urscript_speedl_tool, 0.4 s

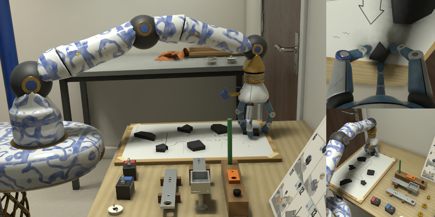R 254 437 1214, -1 100 1, 41 -1 91, 53, tips 0 -34 147, 30 17 147, -30 17 147. Base. Camera 454, -1 28 96, 100 5 0

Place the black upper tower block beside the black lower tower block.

speedl(in_tool([0.000, 0.000, 0.000, 0.00, 0.00, 0.00]), a=5)
rq_move(193)
set_thumb([0.000, 0.023, 0.000])
set_index([-0.019, -0.010, 0.000])
set_middle([0.019, -0.010, 0.000])
set_base([0.000, 0.000, 0.000])
